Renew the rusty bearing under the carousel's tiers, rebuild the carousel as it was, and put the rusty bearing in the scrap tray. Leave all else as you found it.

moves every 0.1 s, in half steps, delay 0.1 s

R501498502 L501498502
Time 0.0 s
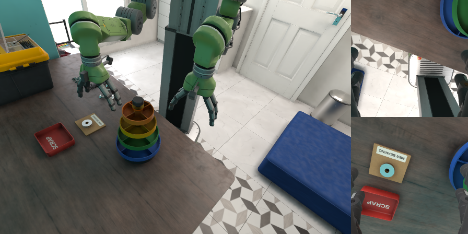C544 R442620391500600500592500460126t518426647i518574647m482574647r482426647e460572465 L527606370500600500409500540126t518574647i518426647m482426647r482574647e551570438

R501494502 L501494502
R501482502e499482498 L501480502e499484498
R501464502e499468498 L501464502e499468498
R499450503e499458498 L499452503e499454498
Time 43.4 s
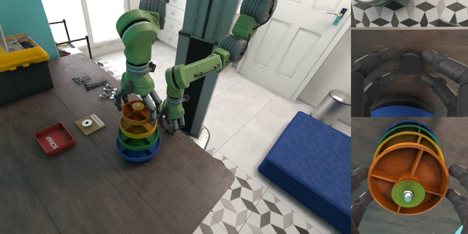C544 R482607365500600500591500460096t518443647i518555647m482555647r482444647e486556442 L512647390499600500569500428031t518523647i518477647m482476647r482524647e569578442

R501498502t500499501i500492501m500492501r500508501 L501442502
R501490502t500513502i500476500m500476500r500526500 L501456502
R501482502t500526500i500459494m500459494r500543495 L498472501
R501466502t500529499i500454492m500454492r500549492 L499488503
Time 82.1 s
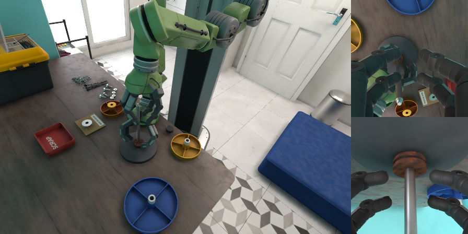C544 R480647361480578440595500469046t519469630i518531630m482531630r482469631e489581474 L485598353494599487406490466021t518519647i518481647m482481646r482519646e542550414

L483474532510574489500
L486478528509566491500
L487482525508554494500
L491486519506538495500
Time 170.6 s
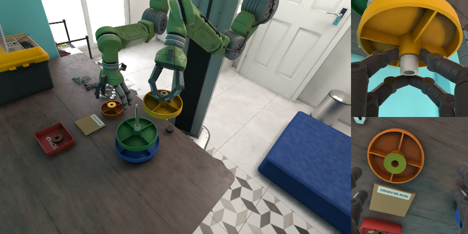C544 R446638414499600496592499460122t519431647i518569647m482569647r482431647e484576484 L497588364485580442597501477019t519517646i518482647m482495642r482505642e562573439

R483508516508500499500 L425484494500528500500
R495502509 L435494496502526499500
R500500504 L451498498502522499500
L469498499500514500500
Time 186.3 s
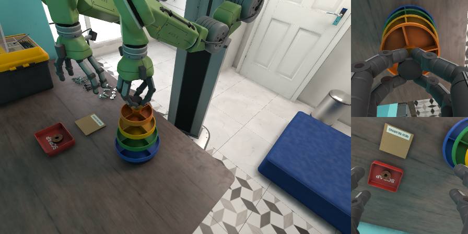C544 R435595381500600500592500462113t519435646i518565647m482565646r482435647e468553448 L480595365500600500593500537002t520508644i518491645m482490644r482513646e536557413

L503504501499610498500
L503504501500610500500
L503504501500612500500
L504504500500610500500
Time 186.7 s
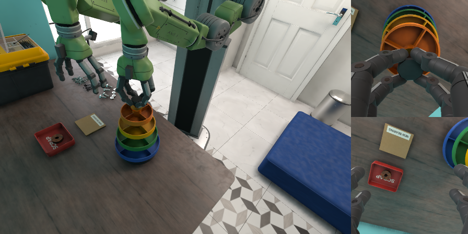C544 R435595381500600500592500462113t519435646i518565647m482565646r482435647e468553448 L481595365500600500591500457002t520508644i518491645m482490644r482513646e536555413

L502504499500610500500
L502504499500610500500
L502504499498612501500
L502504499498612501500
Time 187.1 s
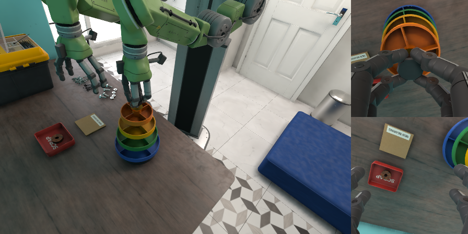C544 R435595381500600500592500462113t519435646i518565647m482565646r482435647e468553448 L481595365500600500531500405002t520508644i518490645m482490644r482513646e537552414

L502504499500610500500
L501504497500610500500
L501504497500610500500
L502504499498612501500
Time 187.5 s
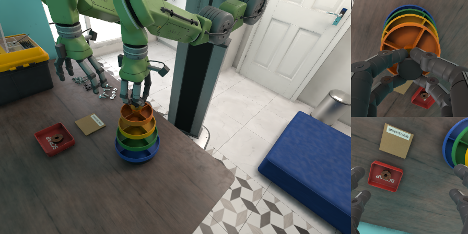C544 R435595381500600500592500462113t519435646i518565647m482565646r482435647e468553448 L481595365500600500452500412001t520508644i518490645m482489644r482512646e538549414

L502504499498612501500
L499504498500610500500
L499504498500610500500
L500504500500612500500
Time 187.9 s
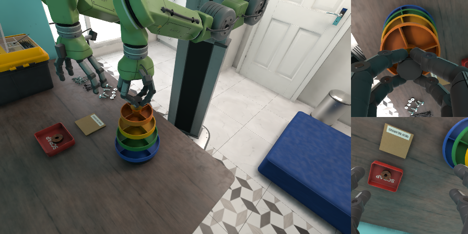C544 R435595381500600500592500462113t519435646i518565647m482565646r482435647e468553448 L481595365500600500403500476001t520508644i518490645m482489644r482512646e538546415

L500504500500610500500
L500504500500610500500
R501500502 L500504500498604501500
Re500502500 L500502500500566500500e503478501
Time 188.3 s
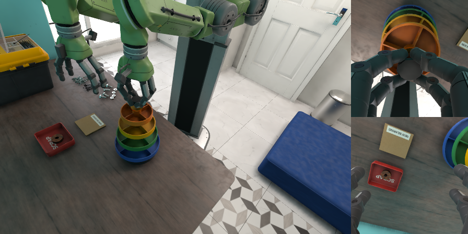C544 R435595381500600500592500462113t519435646i518565647m482565646r482435647e468553448 L481595365500600499415500553001t520508644i518490645m482489644r482513646e539543415

L500498500500524500500
L500496500
L500494500
L500492500
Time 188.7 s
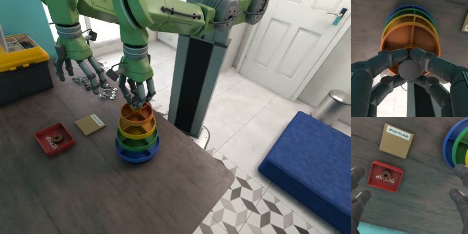C544 R435595381500600500592500462113t519435646i518565647m482565646r482435647e468553448 L481595365500600500421500561001t520508644i518490645m482489644r482513646e539540416

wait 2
Lt499488493i500524487m500523488r500473485
Lt499498498i500510495m500510495r500486494
Lt499509502i500494501m500495501r500503500
Lt499513503i500488502m500489502r500508501
Lt499514503i500487502m500488502r500509501
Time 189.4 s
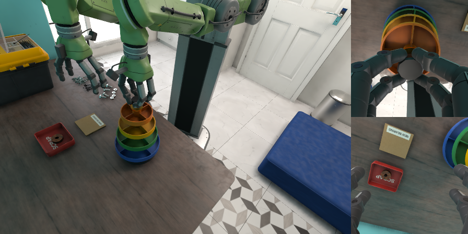C544 R435595381500600500592500462113t519435646i518565647m482565646r482435647e468553448 L481595365500600500421500561014t520515645i518485646m482485645r482516646e539540416

Lt498508501m500490501r500508500
Lt499502500i500497500m500497501r500503500
Lt499499500
L503500503500476500500t500503500i500497500m500497500r500503500
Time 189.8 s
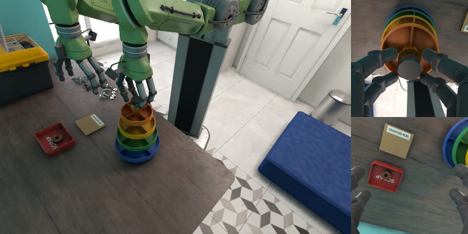C544 R435595381500600500592500462113t519435646i518565647m482565646r482435647e468553448 L481594364500600500421500561029t519522647i518477646m482477647r482523647e539540416

L502500504500434500500m500497500
L502500504500402500500
L503500501500392500500
L503500501500392500500
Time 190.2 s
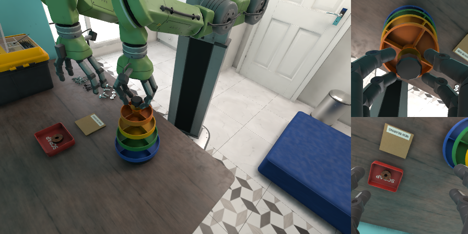C544 R435595381500600500592500462113t519435646i518565647m482565646r482435647e468553448 L481595365500600500400500503035t519526647i518474647m482474647r482526647e538543415

L503500501500392500500
L503500501500392500500
L503500501500392500500
L502498504500392500500
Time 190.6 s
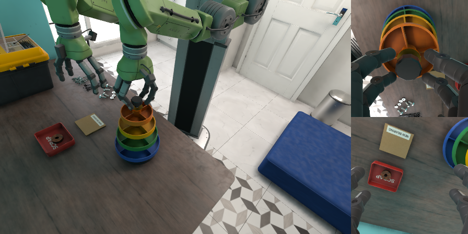C544 R435595381500600500592500462113t519435646i518565647m482565646r482435647e468553448 L481595365500600500429500429035t519526647i518474647m482474647r482526647e538547415

L501498502500392500500
L503500501500392500500
L503500501500392500500
L503498501500392500500
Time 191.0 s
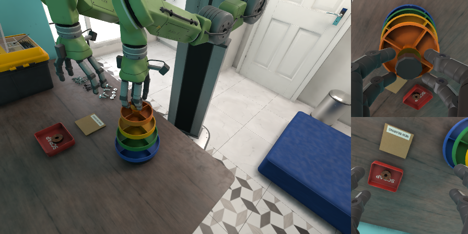C544 R435595381500600500592500462113t519435646i518565647m482565646r482435647e468553448 L481595365500600500503500400035t519526647i518474647m482474647r482526647e537550414

L503498501500392500500
L503498503500392500500
L503498503500392500500
L501498502500394500500
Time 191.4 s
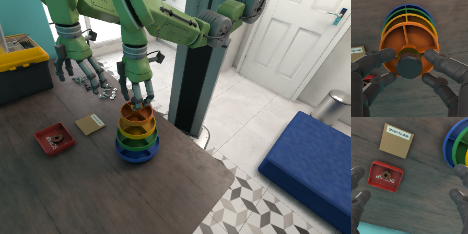C544 R435595381500600500592500462113t519435646i518565647m482565646r482435647e468553448 L481595365500600500574500433035t519526647i518474647m482474647r482526647e537553414

L501498502500392500500
L503498501500392500500
L503498501500392500500
L503498501500392500500t500498500i500501500m500501500r500499500
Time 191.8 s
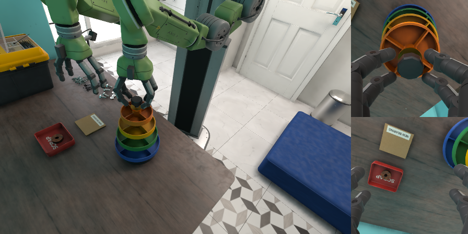C544 R435595381500600500592500462113t519435646i518565647m482565646r482435647e468553448 L481595365500600500600500508035t519526647i518474647m482474647r482526647e536556413

L503498501500392500500t500494499i500509498m500510498r500491498
L503498503500392500500t500498500i500502500m500503500r500498500
L503498503500392500500t500495500i500506500m500506500r500494500
L503498503500416500500t500490501i500509501r500491501
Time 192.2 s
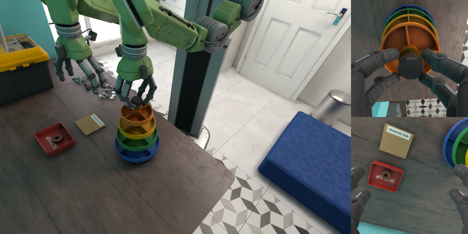C544 R435595381500600500592500462113t519435646i518565647m482565646r482435647e468553448 L481595365500600500563500578027t519522646i518479646m482479646r482521646e536558413

L503498501500460500500i500506500m500505500
L503500501500514500500t500495500i500505500m500505500r500495500
L503498501500568500500t500501499i500503500m500505500r500501499
L502498499500602500500t500496498i500503499m500502499r500495498
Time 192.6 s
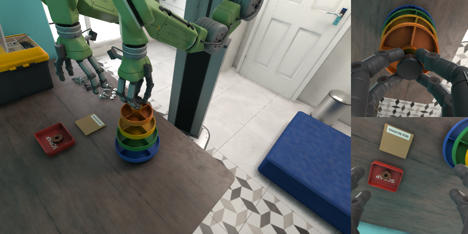C544 R435595382500600500592500462113t519435646i518565647m482565646r482435647e468553448 L481595365501600500566499575013t519515647i518485647m482484647r482517647e535557413

L502500499501612502500t500487495i500515494m500513494r500482493
L503498501501612502500t500479491i500525487m500523488r500470486
L503498501498612501500t499477488i500529483m500527485r500466481
L502498499498612501500t499479489i500529483r500469483
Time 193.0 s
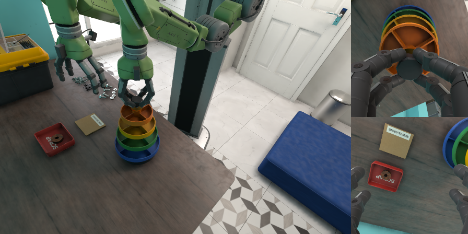C544 R435595381500600500592500462113t519435646i518565647m482565646r482435647e468553448 L481595365500600500600500501004t520509645i518489645m482488645r482512646e536556413

L502498499500612500500i500528484m500526486
L502498499500610500500t498483491i500527485r500471484
L500498500500610500500t498484492i500526486m500524487r500472485
L500498500500612500500t498485492i500525487m500523488r500473486
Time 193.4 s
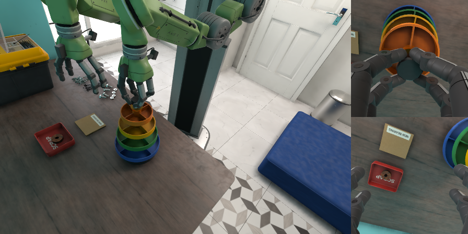C544 R435595381500600500592500462113t519435646i518565647m482565646r482435647e468553448 L481595365501600500568499427002t520507645i518489645m482488645r482512646e537553414

L500498500501612502500t498486493m500522489r500474487
L500498500501612502500t498487493i500523488m500521489r500476487
L500498500498612501500i500522489m500520490r500477488
L500498500498610501500t498488494i500521490m500519491r500477489
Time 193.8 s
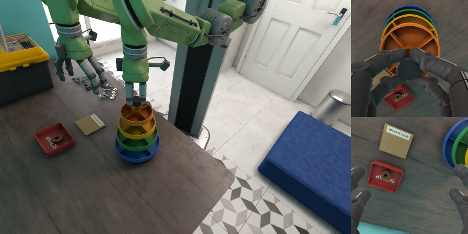C544 R435595381500600500592500462113t519435646i518565647m482565646r482435647e468553448 L481595365500600500492500400003t520507645i518488645m482488645r482512646e537551414

L500498500500610500500r500478489
L500498500500612500500
L500498500498612501500
L500498500498612501500t498489495i500520490r500479490
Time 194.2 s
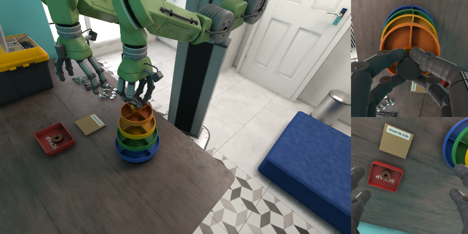C544 R435595381500600500592500462113t519435646i518565647m482565646r482435647e468553448 L481595365500600500421500439003t520507645i518488646m482488645r482512646e538548415

L500498500500612500500m500518492
L500498500500612500500t498490495
L500498500501610502500i500518491m500517492r500481491
L500498500501610502500t498492496i500517492m500516493r500482492
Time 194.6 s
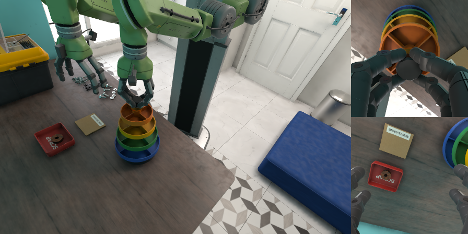C544 R435595381500600500592500462113t519435646i518565647m482565646r482435647e468553448 L481595365500600500402500517003t520507645i518488646m482487645r482512646e538544415

L500498500500612500500i500516493m500515494r500483492
L500498500498612501500m500514494
L500498500499612503500t498492496
L502498499500586500500r500483493
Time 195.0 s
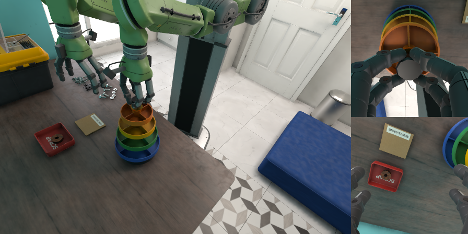C544 R435595381500600500592500462113t519435646i518565647m482565646r482435647e468553448 L481595365500600500447500585003t520508645i518488646m482487645r482513646e539541416

L500498500500542500500
Lt498491496m500515494r500482492
hold
hold
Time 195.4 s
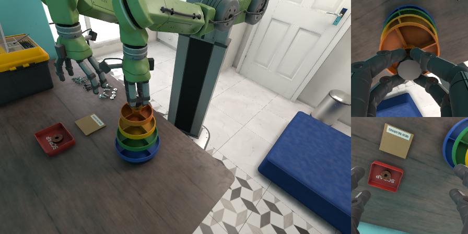C544 R435595381500600500592500462113t519435646i518565647m482565646r482435647e468553448 L481595365500600500464500593004t520508645i518488646m482487645r482513646e539540415

Lt499493497i500514494m500513495r500484493
Lt499501499i500505497m500504498r500494497
Lt499510501i500494500m500495501r500505500
Lt499513501i500491501m500491501r500508500
L501498502t498513502i500490502m500490502r500509501
Li500493501m500493501r500507501
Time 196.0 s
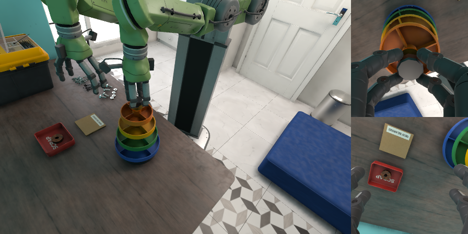C544 R435595381500600500592500462113t519435646i518565647m482565646r482435647e468553448 L481595365500600500464500593024t519520646i518480646m482480646r482520646e539540415

Lt499501500i500498500m500498500r500503500
Lr500499500
L503498503500476500500t500503500i500496500m500496500r500503500
L503498501500432500500t500504500m500496500
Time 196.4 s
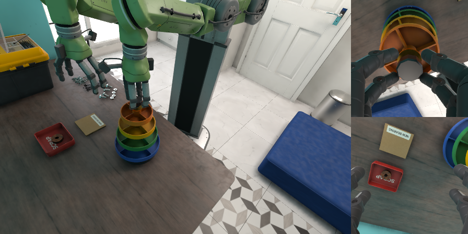C544 R435595381500600500592500462113t519435646i518565647m482565646r482435647e468553448 L481595365500600500457500590029t518523646i518477647m482477646r482523647e539540416

L503498501500400500500
L503500501500390500500
L503500501500388500500
L501498502500388500500
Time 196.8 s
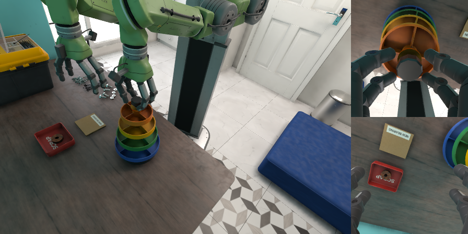C544 R435595381500600500592500462113t519435646i518565647m482565646r482435647e468553448 L481595365500600500406500533036t518526646i518474647m482474647r482526647e539544415

L501498502500390500500
L503498503500390500500
L503498503500390500500
L503498501500390500500
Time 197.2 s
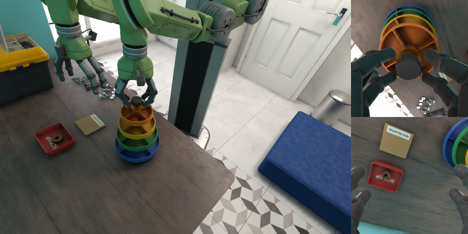C544 R435595381500600500592500462113t519435646i518565647m482565646r482435647e468553448 L481595365500600500412500453036t518526646i518474647m482474647r482526647e538548415

L501498502500388500500
L503500501500388500500
L503500501500390500500
L503498501500390500500
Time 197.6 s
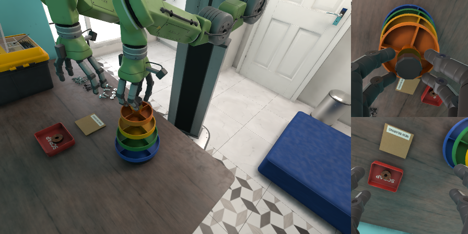C544 R435595381500600500592500462113t519435646i518565647m482565646r482435647e468553448 L481595365500600500475500403036t518526646i518474647m482474647r482526647e538551414

L503498501500390500500
L501498502500390500500
L503498501500390500500
L503498501500390500500
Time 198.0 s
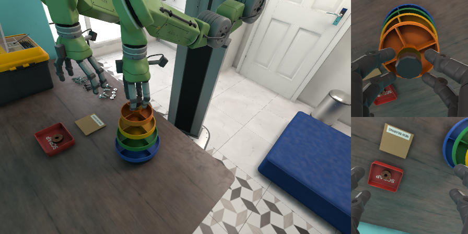C544 R435595381500600500592500462113t519435646i518565647m482565646r482435647e468553448 L480595365500600499555499416036t518526646i518474647m482474647r482526647e537554414

L503498501500388500500
L503500503502388499500
L503498503500390500500
L503498501500390500500
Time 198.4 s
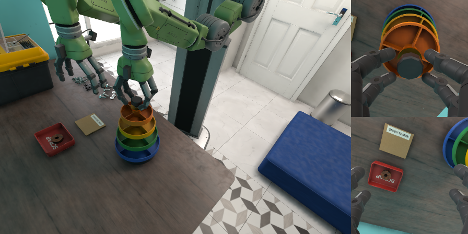C544 R435595381500600500592500462113t519435646i518565647m482565646r482435647e468553448 L481595365501600500599499484036t518526646i518474647m482474647r482526647e536556413

L501498502500390500500t500496500i500504500m500504500r500496500
L503498501500390500500t500494499i500509498m500508498r500491498
L503498503500390500500t500499500i500502500m500502500r500498500
L503498501500388500500t500496500i500505500m500504500r500495500
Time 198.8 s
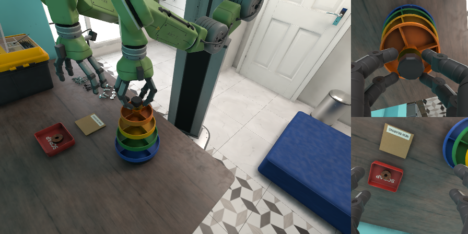C544 R435595381500600500592500462113t519435646i518565647m482565646r482435647e468553448 L480595365501600500578499562026t518522646i518480646m482479646r482520646e535558413

L503498501498414501500t500491501i500508501m500508501
L503498501498460501500t500490500i500504500m500509500r500495500
L503498503500514500500t500498500i500505500m500504500r500499500
L503498501500568500500t500496498i500505498m500504498r500495498
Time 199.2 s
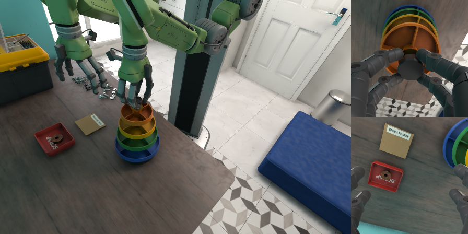C544 R435595381500600500592500462113t519435646i518565647m482565646r482435647e468553448 L481595365500600500554500584015t518515647i518484647m482485647r482518647e535559413

L503498501500602500500t500488495i500517493m500515493r500483493
L503498501500610500500t500482492i500523488m500522489r500475488
L503498501501610502500t500482491i500524488m500524488r500474488
L503498501501612502500t499481490i500526486m500525487r500473486
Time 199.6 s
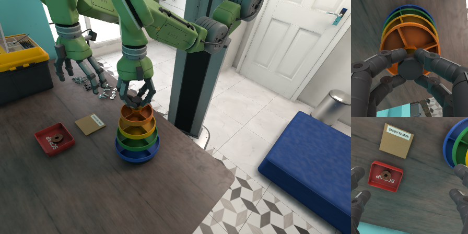C544 R435595381500600500592500462113t519435646i518565647m482565646r482435647e468553448 L480595365500600500598500522007t520512645i518489645m482489644r482514645e536557413

L503496501500612500500t499481490i500527485m500525486r500472485
L502496499498612501500
L502496499498612501500
L502496499500610500500
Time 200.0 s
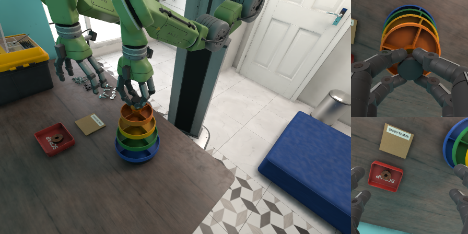C544 R435595381500600500592500462113t519435646i518565647m482565646r482435647e468553448 L481596365500600500581500442005t520510645i518489645m482490644r482513645e536555414

L502496499500610500500
L502496499500610500500
L502496499498610501500
L501496497498612501500
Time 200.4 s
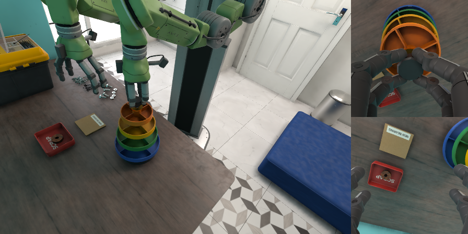C544 R435595381500600500592500462113t519435646i518565647m482565646r482435647e468553448 L481596365500600500512500401005t520510645i518489645m482490644r482512644e537553414

L501496497500612500500
L501496497500610500500t498482491i500528485m500526486r500473486
L501496497498612501500
L499496498498612501500
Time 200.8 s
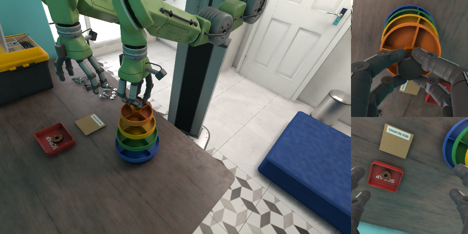C544 R435595381500600500592500462113t519435646i518565647m482565646r482435647e468553448 L481596365500600500434500425005t520509645i518489645m482490644r482512645e538550415

L499498498500610500500
L499498498501610502500t498482491i500529484m500527485
L499498498501612502500
L500498500498612501500
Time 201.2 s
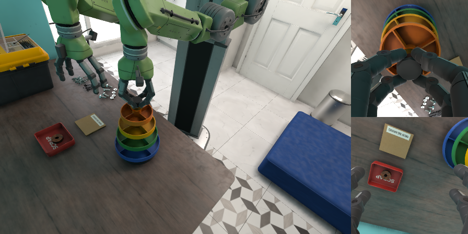C544 R435595381500600500592500462113t519435646i518565647m482565646r482435647e468553448 L481596365500600500400500498004t520509645i518489645m482490645r482512645e538547415

L500498500498610501500
L499498498501610502500
L500498500501612502500
L500498500500610500500
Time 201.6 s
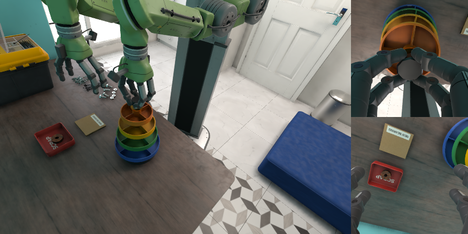C544 R435595381500600500592500462113t519435646i518565647m482565646r482435647e468553448 L481596365500600500431500572005t520509645i518489645m482490644r482512645e539543415

L498498501500586500500t498481490i500530484m500527485r500472485
L498498501500542500500
hold
hold
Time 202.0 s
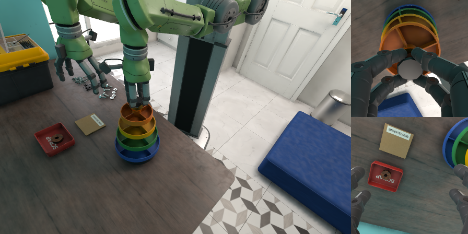C544 R435595381500600500592500462113t519435646i518565647m482565646r482435647e468553448 L481596365500600500464500593004t520509645i518489645m482490645r482512645e539541415

Li500529484r500473485
Lt499488494i500520490m500518491r500480491
Lt499502499i500503498m500502499r500496498
Lt499511501i500491501m500490502r500508501
Lt499512501i500489501m500488502r500509501
Lt498511502i500489502m500487502r500509502
